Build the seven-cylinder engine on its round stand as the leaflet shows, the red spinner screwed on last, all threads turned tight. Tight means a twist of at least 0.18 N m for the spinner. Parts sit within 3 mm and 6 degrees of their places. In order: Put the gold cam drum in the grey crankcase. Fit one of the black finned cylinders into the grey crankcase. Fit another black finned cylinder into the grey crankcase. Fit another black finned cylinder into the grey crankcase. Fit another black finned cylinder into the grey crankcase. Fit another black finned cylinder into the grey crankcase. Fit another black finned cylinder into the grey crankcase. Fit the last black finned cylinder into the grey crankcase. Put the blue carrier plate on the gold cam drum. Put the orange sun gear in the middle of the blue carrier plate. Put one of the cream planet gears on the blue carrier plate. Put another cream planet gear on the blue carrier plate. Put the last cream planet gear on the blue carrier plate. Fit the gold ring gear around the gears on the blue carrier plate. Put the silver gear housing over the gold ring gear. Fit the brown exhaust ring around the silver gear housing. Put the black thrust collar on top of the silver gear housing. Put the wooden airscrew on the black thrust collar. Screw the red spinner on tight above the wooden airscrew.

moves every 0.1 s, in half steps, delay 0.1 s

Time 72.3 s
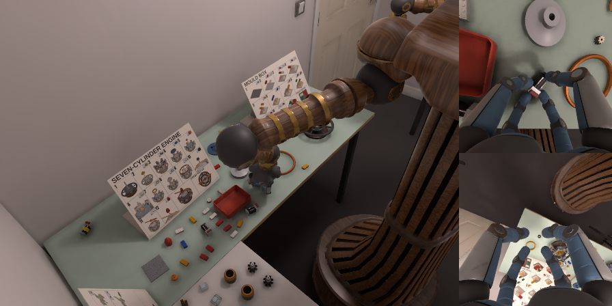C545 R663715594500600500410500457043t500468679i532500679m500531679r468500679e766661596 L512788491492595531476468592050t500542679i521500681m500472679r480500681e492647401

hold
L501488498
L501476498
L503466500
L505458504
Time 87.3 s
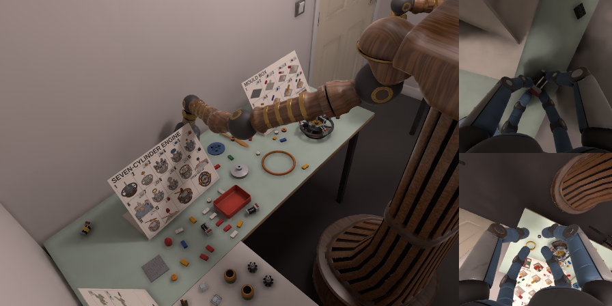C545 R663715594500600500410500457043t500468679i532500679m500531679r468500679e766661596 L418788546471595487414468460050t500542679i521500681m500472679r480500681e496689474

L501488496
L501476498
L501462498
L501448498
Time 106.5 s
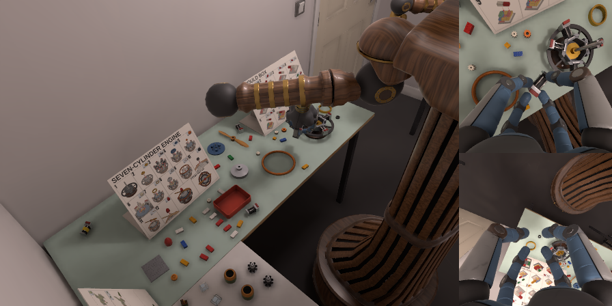C545 R663715594500600500410500457043t500468679i532500679m500531679r468500679e766661597 L563759546507594534547467582050t500543679i521500681m500473679r480500680e482652458

L562512564503514500500e524510605
L550522552503510500500
L532532533503508500500
L516538515
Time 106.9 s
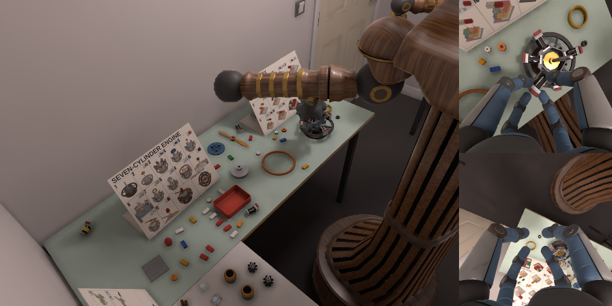C545 R663716595500600500410500457043t500468679i532500679m500531679r468500679e766661596 L576763559510594533554467577050t500543679i521500681m500473679r480500680e488655482

L506530502501502498500
L500520497
L500510497
L500506497
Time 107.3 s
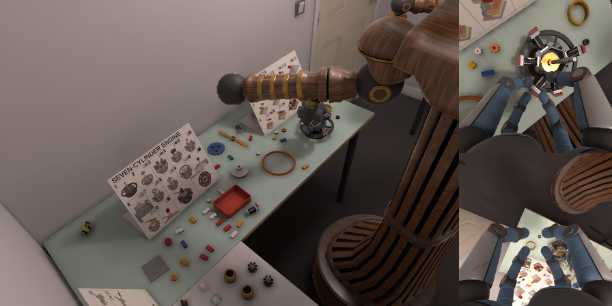C545 R663715594500600500410500457043t500468679i532500679m500531679r468500679e766661596 L577769561511594534555466576050t500543679i521500681m500473679r480500680e490660485

hold
hold
L500500497499500502500
hold
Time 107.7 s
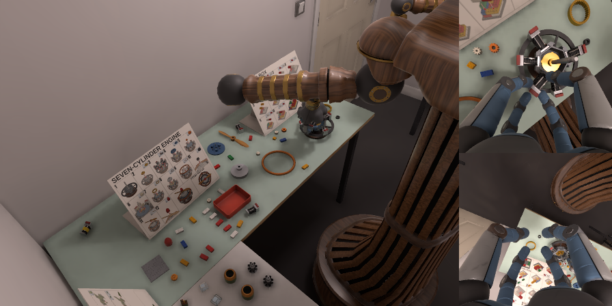C545 R663716594500600500410500457043t500468679i532500679m500531679r468500679e766661596 L577769561511594534555466576050t500543679i521500681m500473679r480500680e490661485

hold
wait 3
L497498495
hold
hold
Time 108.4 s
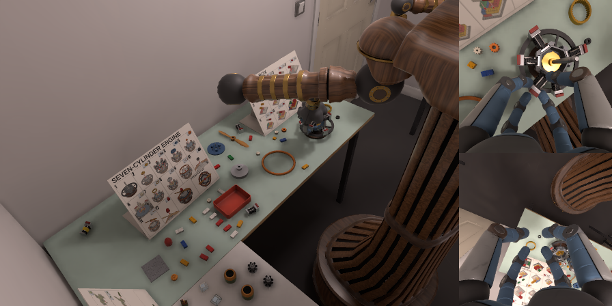C545 R663716594500600500410500457043t500468679i532500679m500531679r468500679e766661596 L577769560511594533556467576050t500543679i521500681m500473679r480500680e490660485

L500500497
hold
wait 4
L501498498500498500500
L503500500
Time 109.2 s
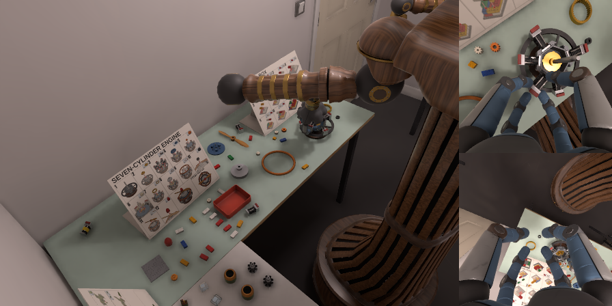C545 R663715594500600500410500457043t500468679i532500679m500531679r468500679e766661596 L576770560510594533555467576050t500543679i521500681m500473679r480500680e490660485

L503502500500498500500
L500506500
L498508499
L500508497
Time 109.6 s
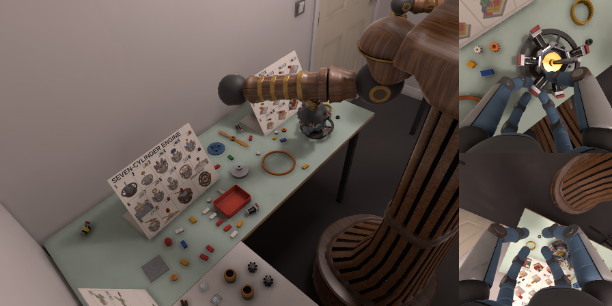C545 R663716594500600500410500457043t500468679i532500679m500531679r468500679e766661596 L577771561510594533554467577050t500543679i521500681m500473679r480500680e490662486

L501504496
L502502497
L501502498
hold
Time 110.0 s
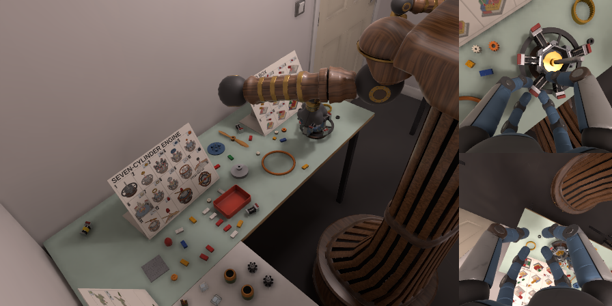C545 R663715594500600500410500457043t500468679i532500679m500531679r468500679e766661596 L577772561510594533554467577050t500543679i521500681m500473679r480499680e490663486

hold
L500498497
hold
L500504497499500502500
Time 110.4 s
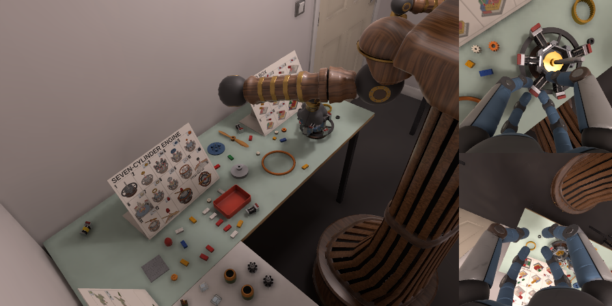C545 R663716594500600500410500457043t500468679i532500679m500531679r468500679e766661596 L577772561510594533554467577050t500543679i521500681m500473679r480499680e490663486

L501510498496500502500
L501514498
L500516497
L500514497
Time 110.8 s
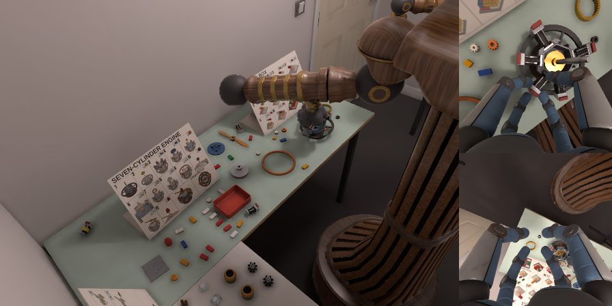C545 R663716595500600500410500457043t500468679i532500679m500531679r468500679e766661596 L577775561509595531555469578050t500543679i521500681m500473679r480499680e491663488

L500510497503500500500
hold
hold
hold
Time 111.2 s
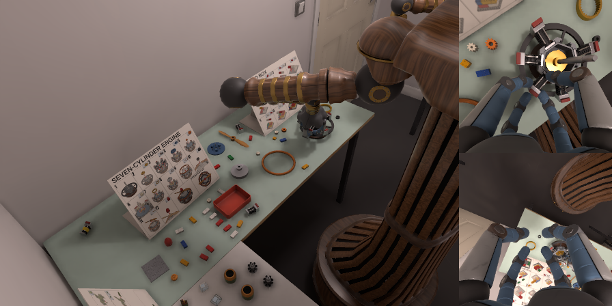C545 R663715594500600500410500457043t500468679i532500679m500531679r468500679e766661596 L577776561509594532555468577051t500543679i521500681m500473679r480500680e491665487

Lt500499500i506500500r494500500
Lt500498500
Lt500497499i506500500r494500500
Lt500496499i505500501r493500501
L500500497t500496498i501500500r496500500
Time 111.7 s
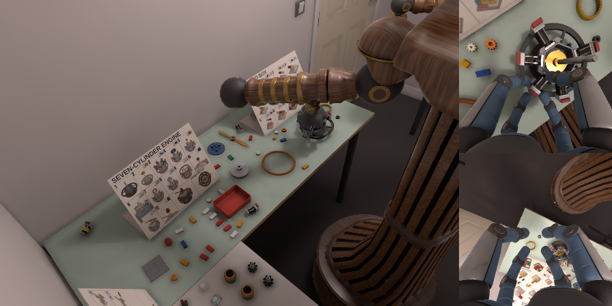C545 R663716594500600500410500457043t500468679i532500679m500531679r468500679e766661596 L577776561509594532555468577050t500542679i527500680m500473679r475500680e491665487

Lt500495498i499500500r498500500
hold
Lr501500500
hold
Lt500496499
hold
Lt500497499
L498496496
L498482496t500497499e497492498
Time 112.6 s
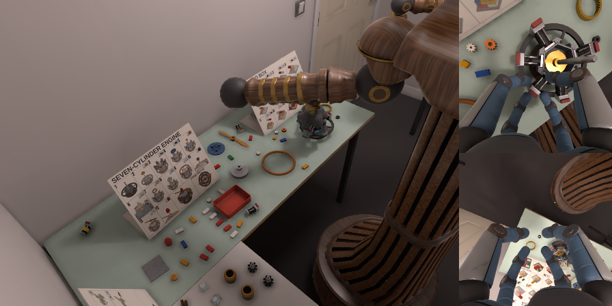C545 R663716594500600500410500457043t500468679i532500679m500531679r468500679e766661596 L577777561509594532555468577049t500542679i526500681m500473679r472500680e491665487

L498466496
L498452496500498500500t500501501i501500500r499500500
L492446494500494500500t500503501i502500499r499500499
L475452480498486499500i503500499r498500499
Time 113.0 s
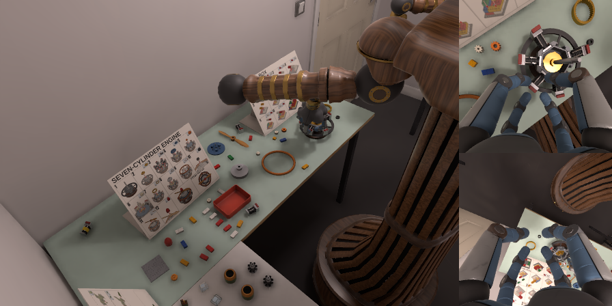C545 R663715594500600500410500457043t500468679i532500679m500531679r468500679e766661596 L577769560509594532554468578047t500540678i527500680m500473679r472500680e490661486

L454464464498478496500
L435478449498466496500i502500499e474494411
L420488440498456496500e477508390
L412494434499446494500e484514378
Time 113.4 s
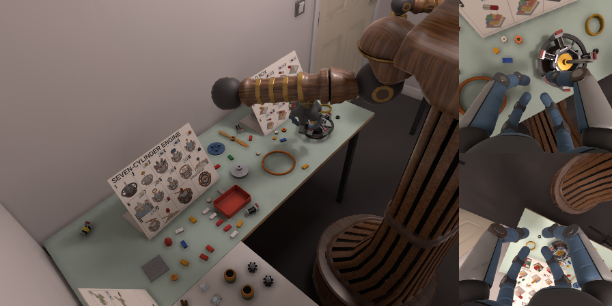C545 R663716594500600500410500457043t500468679i532500679m500531679r468500679e766661596 L565762552505594532535468588050t500542679i529500679m500473679r471500679e486656474

L408498430499438494500e490516370
L407502427498432493500e501526366
L410502424499428492500
L412500421501422493500
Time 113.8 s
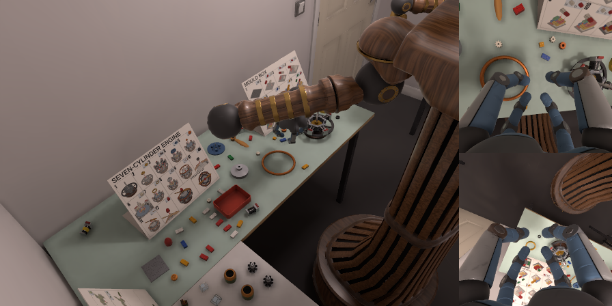C545 R663715594500600500410500457043t500468679i532500679m500531679r468500679e766661596 L544761537494595531488468594050t500542679i529500679m500473679r471500679e483661444

L417500415502420494500e534536369
L425500408504418495500e547544369
L431500403504418495500e556542374
L439500399507418495500e568540378
